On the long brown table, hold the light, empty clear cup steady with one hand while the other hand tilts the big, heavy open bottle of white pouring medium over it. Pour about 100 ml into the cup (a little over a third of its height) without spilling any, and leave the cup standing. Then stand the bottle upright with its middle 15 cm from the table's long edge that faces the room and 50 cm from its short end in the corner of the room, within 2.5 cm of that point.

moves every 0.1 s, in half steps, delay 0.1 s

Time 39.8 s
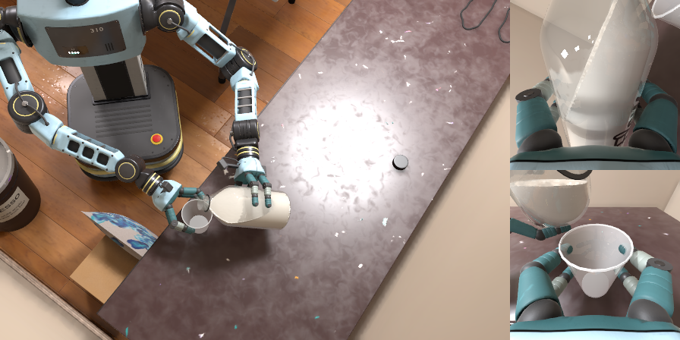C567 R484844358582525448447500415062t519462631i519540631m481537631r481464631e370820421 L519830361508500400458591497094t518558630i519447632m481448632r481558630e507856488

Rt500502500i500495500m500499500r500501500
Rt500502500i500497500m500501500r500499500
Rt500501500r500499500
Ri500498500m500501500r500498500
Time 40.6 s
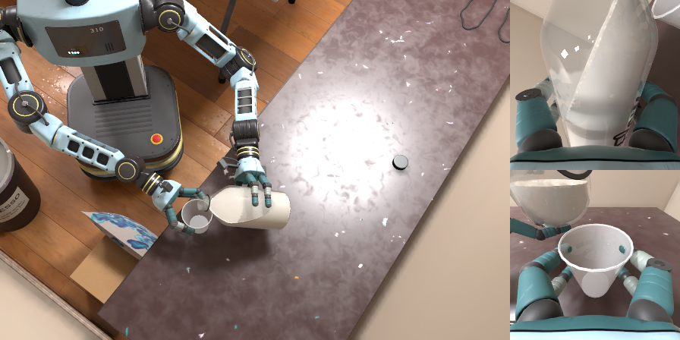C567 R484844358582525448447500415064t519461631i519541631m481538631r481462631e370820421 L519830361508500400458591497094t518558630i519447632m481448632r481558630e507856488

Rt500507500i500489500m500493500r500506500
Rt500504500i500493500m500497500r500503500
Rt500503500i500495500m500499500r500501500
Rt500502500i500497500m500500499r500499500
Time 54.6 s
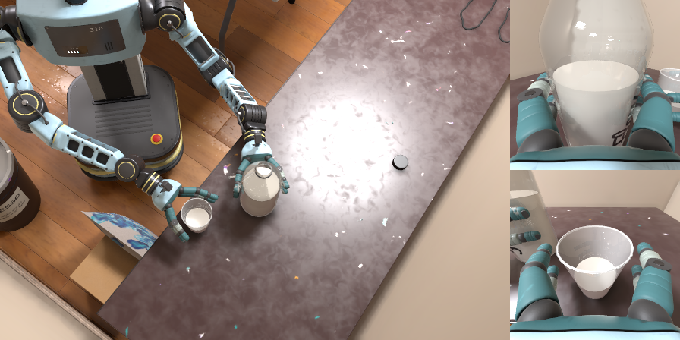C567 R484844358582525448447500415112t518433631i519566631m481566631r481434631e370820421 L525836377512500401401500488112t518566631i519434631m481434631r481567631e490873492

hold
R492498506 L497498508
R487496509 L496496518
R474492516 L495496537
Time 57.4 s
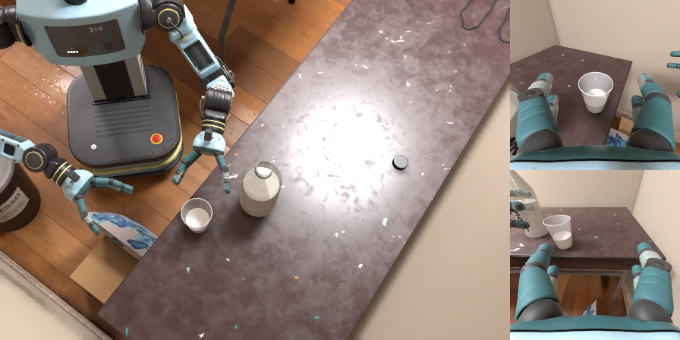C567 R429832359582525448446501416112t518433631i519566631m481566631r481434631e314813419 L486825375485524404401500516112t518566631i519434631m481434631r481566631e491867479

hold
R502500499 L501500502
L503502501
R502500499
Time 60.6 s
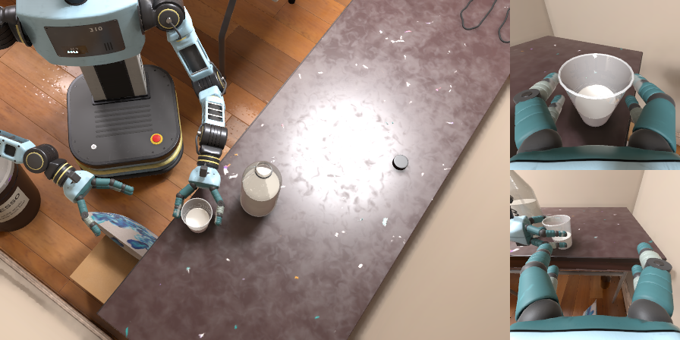C567 R429833358582525448446501416112t518433631i519566631m481566631r481434631e315813418 L483844359485524404401500516095t518556631i519444631m481444631r481556631e485870477

hold
hold
hold
hold
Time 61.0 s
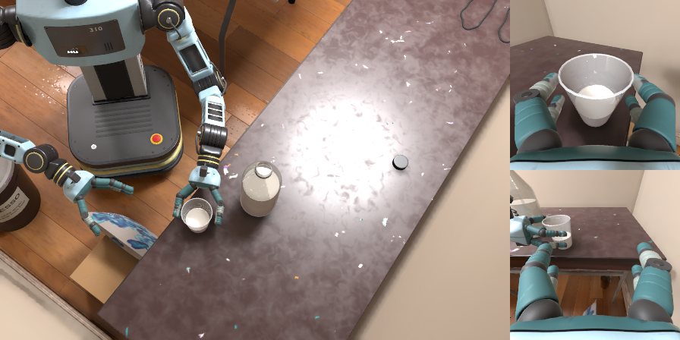C567 R429833358582525448446501416112t518433631i519566631m481566631r481434631e315813418 L483844359485524404401500516095t518556631i519444631m481444631r481556631e485870477

hold
hold
Lt500491500i500507500m500508500r500492500
Lt500487500i500511500m500512500r500489500
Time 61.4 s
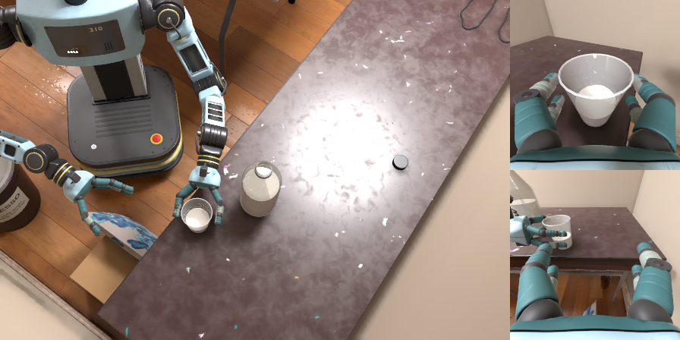C567 R429833358582525448446501416112t518433631i519566631m481566631r481434631e315813418 L483844359485524404401500516095t518556631i519444631m481444631r481556631e485870477

Lt500488500i500511500m500512500r500489500
Lt500495500i500511500m500511500r500489500
Lt500495500i500504500m500504500r500496500
Lt501500500i500504500m500505500r500496500
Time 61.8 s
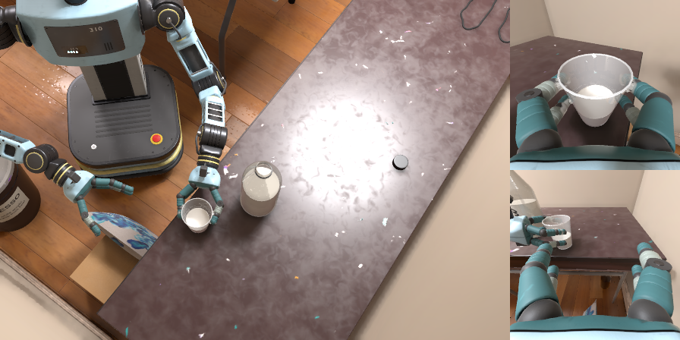C567 R429833358582525448446501416112t518433631i519566631m481566631r481434631e315813418 L483844359485524404401500516070t518544631i519457631m481458631r481543631e485870477

Lt500499500i500501500m500501500r500499500
Lt500496500i500506500m500506500r500494500
Lt500492500i500511499m500511499r500489499
Lt500490500i500514499m500513499r500487499
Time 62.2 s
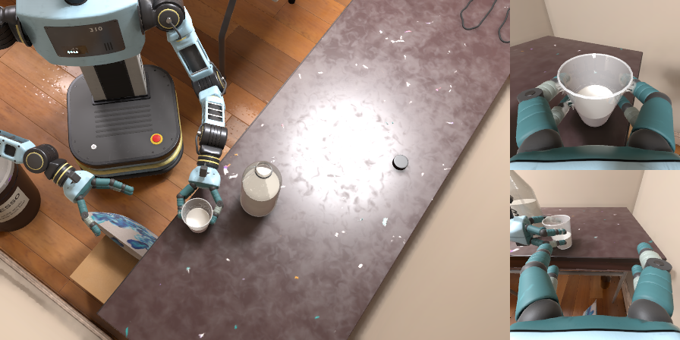C567 R429833358582525448446501416112t518433631i519566631m481566631r481434631e315813418 L483844359485524404401500516067t519542631i519458631m481461631r481539631e485870477

Li500514499
hold
Li500512499m500509499
Lt500494499i500509499m500507499r500494499
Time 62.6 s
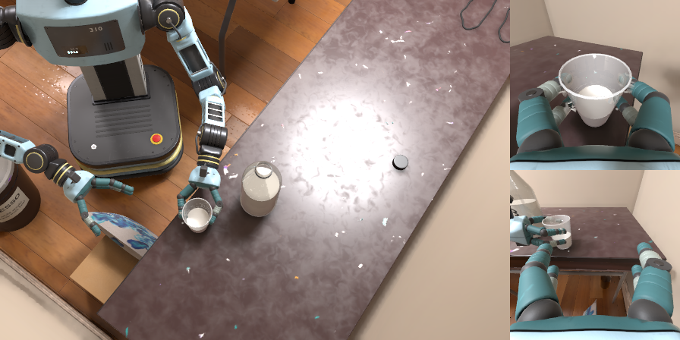C567 R429833358582525448446501416112t518433631i519566631m481566631r481434631e315813418 L483844359485524404401500516063t519540631i519461631m481464631r481537631e485870477

Lt500496500i500506500m500504500r500496500
Lt500498500i500503500m500501500r500499500
Lt500499500i500501500m500499500r500502500
L498494501t500499500r500501500
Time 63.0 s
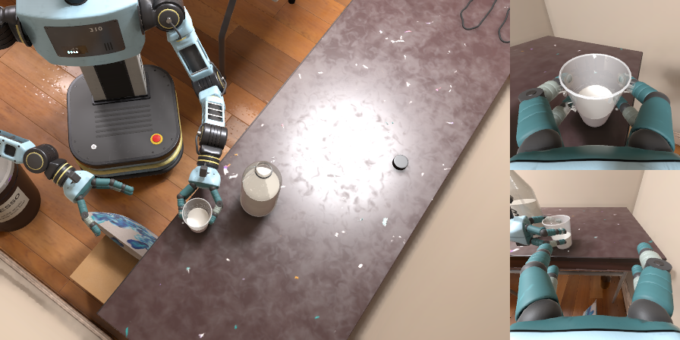C567 R429833358582525448446501416112t518433631i519566631m481566631r481434631e315813418 L483844359485524404401500516064t519540631i519460631m481463631r481537631e485870477

L499488503t500497500i500505500m500503500r500497500
L498478510t500493500i500511499m500509499r500491499
L501468520t500492500i500512499m500510499r500490499
L503464539500502500500r500491499e507502514
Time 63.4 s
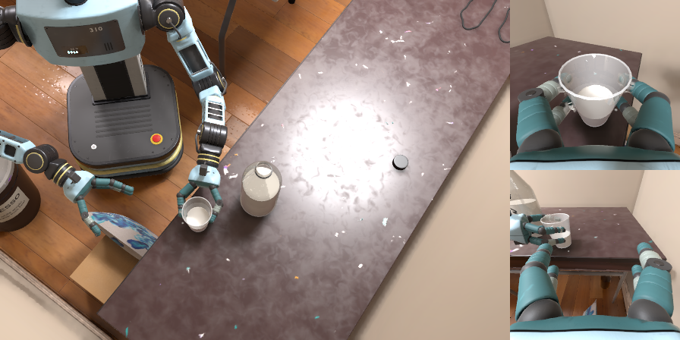C567 R429833358582525448446501416112t518433631i519566631m481566631r481434631e315813418 L483842360485525404401500516064t519540631i519460631m481463631r481537631e485870477

L506466562500504500500t500495500i500509500m500507500r500494500e511506530
L510476587498506501500t500497500i500505500m500503500r500498500
L517486609498506501500t500499500i500503500m500501500r500501500
L527494619500506500500i500502500m500499500r500501500e521514595
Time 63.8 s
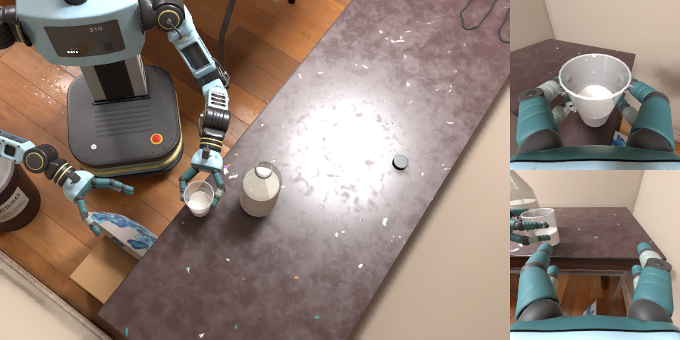C567 R429833358582524448447501415112t518433631i519566631m481566631r481434631e315813418 L485837371483524404402500518063t519540631i519460631m481463631r481537631e487871481

L538498623m500501500e515512601
L551500618t500495500i500508500m500506500r500494500e508508597
L565500610t500492499i500512499m500510499r500490499e503504591
L580500600500498500500e501500579
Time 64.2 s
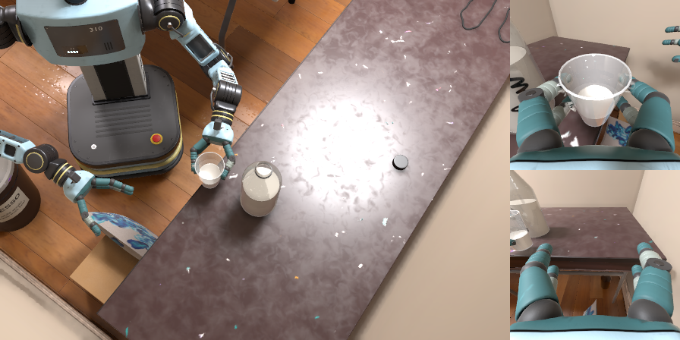C567 R429833358582524448447501415112t518433631i519566631m481566631r481434631e315813418 L492837391481524405402500520064t519540631i519460631m481463631r481537631e490873499

L593500591500492500500t500493499i500511499m500508499r500492499e498498564
L603500579500488500500t500496500i500507500m500505500r500496500e498496548
L611500566500484500500t500498500i500504500m500502500r500499500e502494533
L617500556501480497500t500500501i500502500m500500499r500501500e508492520
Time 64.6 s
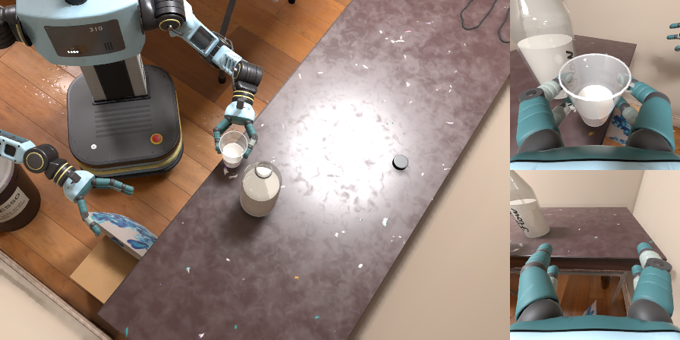C567 R430833358582525448447500415112t518433631i519566631m481566631r481434631e315813418 L508837407485524404401500515063t519539631i519461631m481464631r481536631e489873511

L624500546499476498500i500501500m500499500r500502500e515492510
L626500538500472500500t500499500r500501500e517490502
L629500531500470500500t500495500i500507500m500505500r500495500e519488497
L629500527500466500500t500492499i500512499m500510499r500490499e521486493
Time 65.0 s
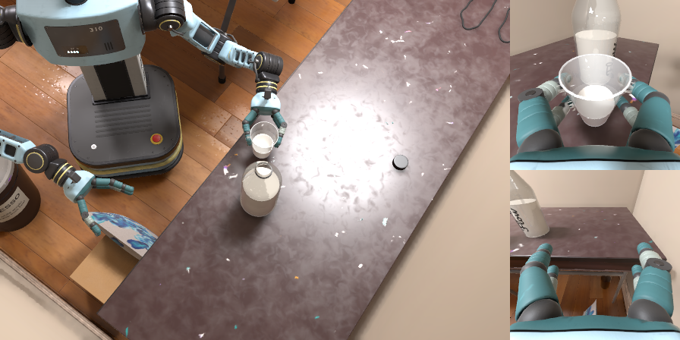C567 R430833358582525448447500416112t518433631i519566631m481566631r481434631e315813418 L529838414498524403400500502065t519541631i519460631m481462631r481538631e491872513

L628500525500462500500m500511499r500490499e522488491
L627500526500458500500t500490499i500515499m500512499r500488499e519488490
L624500525500456500500t500492499i500511499m500509499r500492499e519488488
L618500526499454498500t500495500i500508500m500506500r500495500e516490487
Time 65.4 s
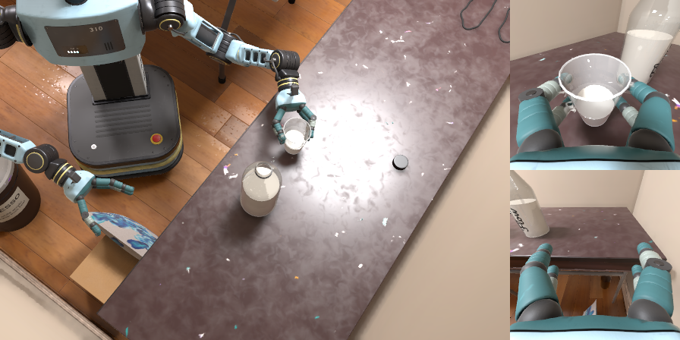C567 R430833358582525448446500416112t518433631i519566631m481566631r481434631e315813418 L555838418521524405402499478062t519539631i519461631m481464631r481536631e496869512

L609502526501454497500t500497500i500505500m500503500r500498500e512492485
L590508525502460499500t500498500i500504500m500502500r500499500e508498485
L570514522500466500500i500503500m500501500r500499500e501502488
L549520515500476500500t500498500i500503500r500500499
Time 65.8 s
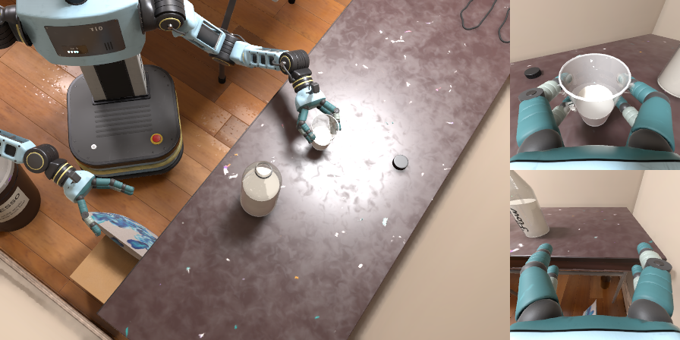C567 R430833358582525448446500416112t518433631i519566631m481566631r481434631e315813418 L570839422541524412409500458063t519540631i519460631m481463631r481537631e497868510

L528524510499484498500t500498500i500502500m500501500
L513522507i500504500m500502500r500499500
L505516504t500495500i500508499m500505499r500495500
L501508502500498500500t500493500i500511499m500508499r500492500
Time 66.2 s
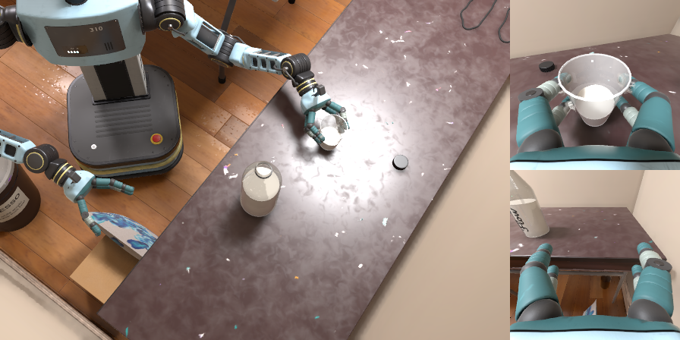C567 R430833358582525448446500416112t518433631i519566631m481566631r481434631e315813418 L576843424548524416413500450064t519540631i519460631m481463632r481538631e496869509

Li500511499m500509499
L498500501t500494500i500508500m500506500r500495500
Lt500496500i500506500m500504500r500497500
Lt500497500i500504500m500502500r500499500
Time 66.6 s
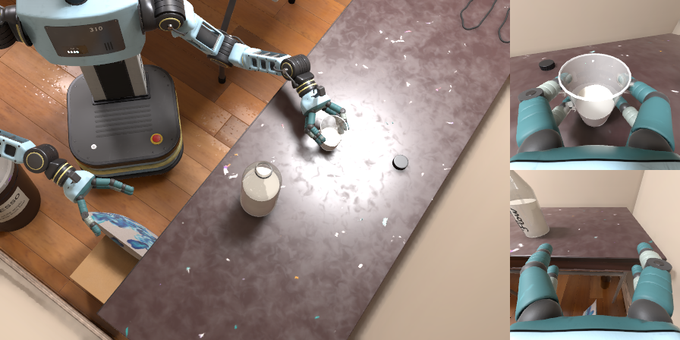C567 R430833358582525448446500416112t518433631i519566631m481566631r481434631e315813418 L576844424549524416414500450062t519539631i519460631m481463631r481536631e496869509

Lt500498500i500503500m500502500
Lt500499500i500502500m500501500r500499500
Lt500499500i500501500m500501500r500499500
Lt500501500i500499500m500499500r500501500
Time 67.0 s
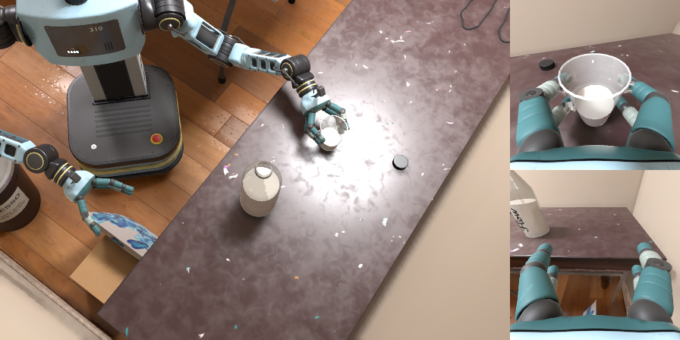C567 R430833358582525448446500416112t518433631i519566631m481566631r481434631e315813418 L576844424549524416414500450064t519540631i519459631m481463631r481537631e496869509

Lt500503500i500497500m500497500r500503500
Lt500506500i500494500m500492500r500509500
Lt500520500i500481500m500480500r500521500
Lt500523500i500477500m500474500r500526500
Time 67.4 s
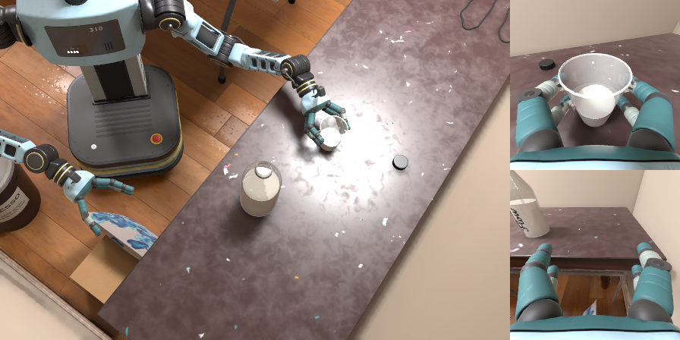C567 R430833358582525448446500416112t518433631i519566631m481566631r481434631e315813418 L576844424549524416414500450080t519549632i519452632m481454632r481546631e496869509

Lt500517499
Lt500508499m500489499
Lt500502500
hold
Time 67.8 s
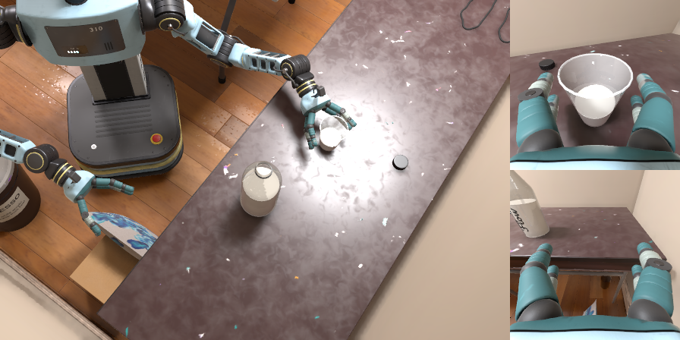C567 R430833358582525448446500416112t518433631i519566631m481566631r481434631e315813418 L576844424549524416414500450112t519566631i519434631m481435632r481566631e496869509

hold
hold
hold
hold
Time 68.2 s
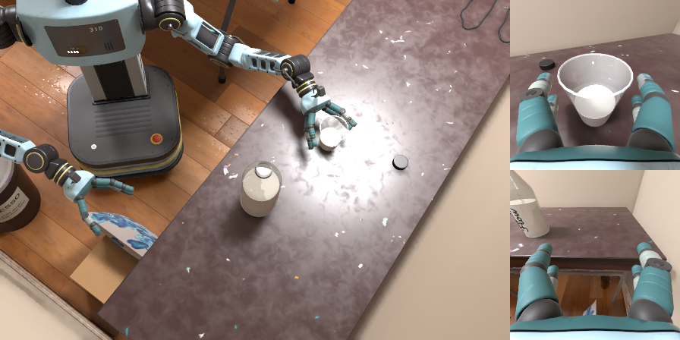C567 R430833358582525448446500416112t518433631i519566631m481566631r481434631e315813418 L576844424549524416414500450112t519566631i519434631m481434631r481566631e496869509

hold
L497498504
L495496507
L491494514
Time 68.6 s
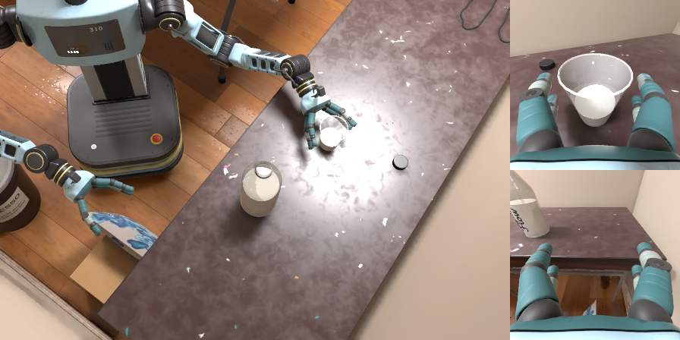C567 R430833358582525448446500416112t518433631i519566631m481566631r481434631e315813418 L576844424549524416414500450112t519566631i519434631m481434631r481566631e496869509

L486492521
L482488530
L477484537
L473476544
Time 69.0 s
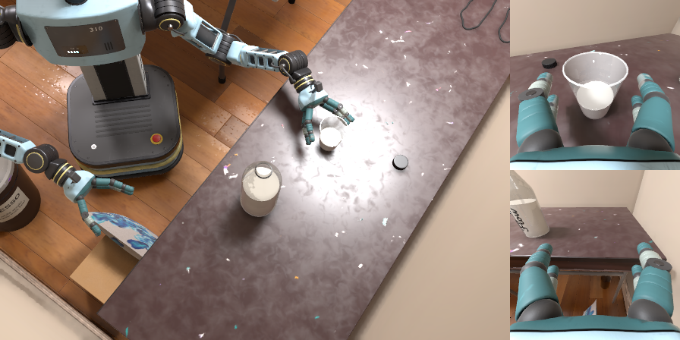C567 R430833358582525448446500416112t518433631i519566631m481566631r481434631e315813418 L574843428549524416414500450112t519566631i519434631m481434631r481566631e494870511

L472464546
L471454544e496500514
L476446540
L479446534
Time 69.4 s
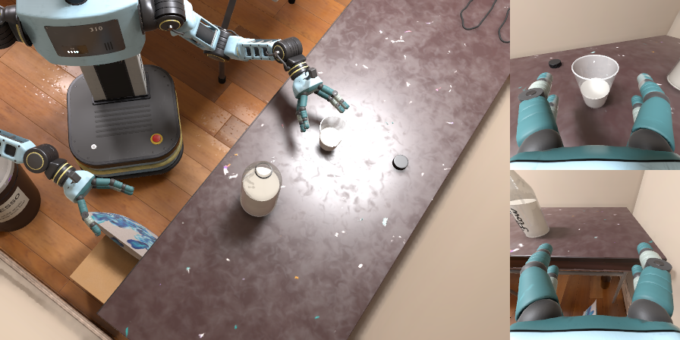C567 R430833358582525448447500416112t518433631i519566631m481566631r481434631e315813418 L569837435549524416414500450112t519566631i519434631m481434631r481566631e492871515

L484454526
L489468517
L493482508
hold
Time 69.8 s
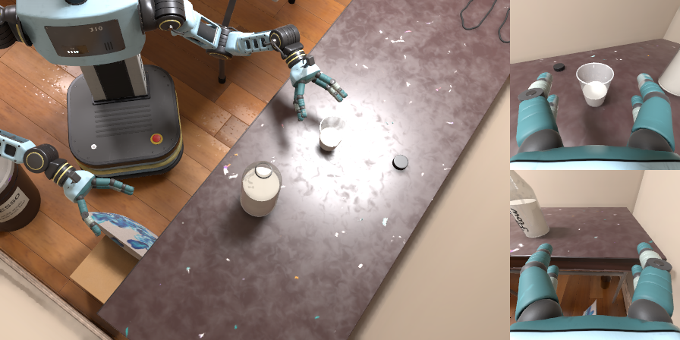C567 R430833358582525448446500416112t518433631i519566631m481566631r481434631e315813418 L567830439549524416414500450112t519566631i519434631m481434631r481566631e494869517

hold
hold
hold
hold
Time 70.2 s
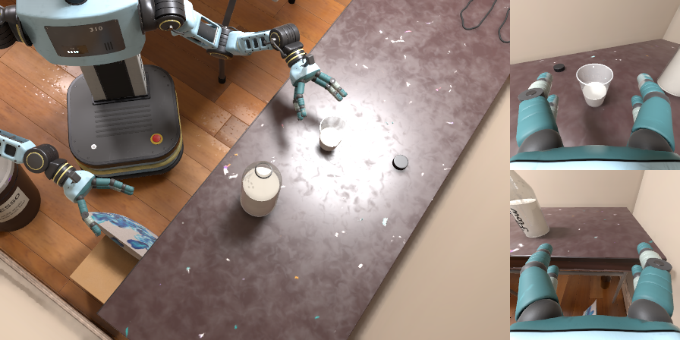C567 R430833358582525448446500416112t518433631i519566631m481566631r481434631e315813418 L567830439549524416414500450112t519566631i519434631m481434631r481566631e494869517

hold
hold
hold
hold
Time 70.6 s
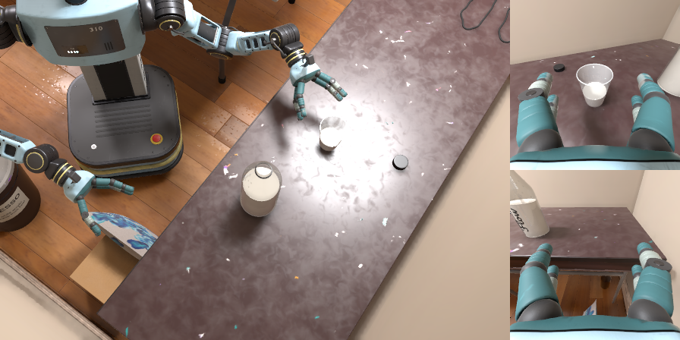C567 R430833358582525448446500416112t518433631i519566631m481566631r481434631e315813418 L567830439549524416414500450112t519566631i519434631m481434631r481566631e494869517

hold
hold
hold
hold
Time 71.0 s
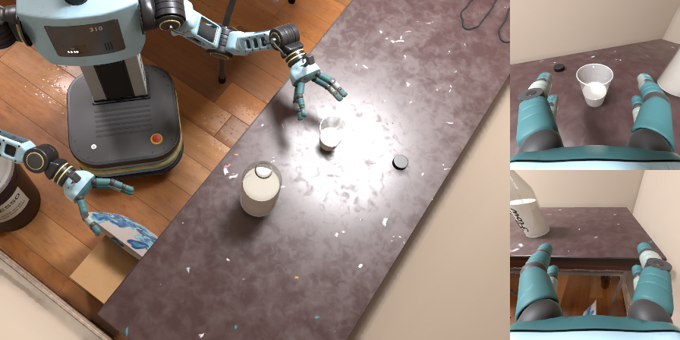C567 R430833358582525448446500416112t518433631i519566631m481566631r481434631e315813418 L567830439549524416414500450112t519566631i519434631m481434631r481566631e494869517

hold
hold
hold
hold
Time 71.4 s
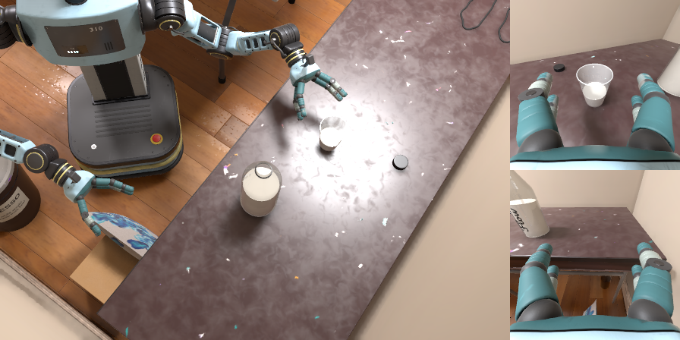C567 R430833358582525448446500416112t518433631i519566631m481566631r481434631e315813418 L567830439549524416414500450112t519566631i519434631m481434631r481566631e494869517

done
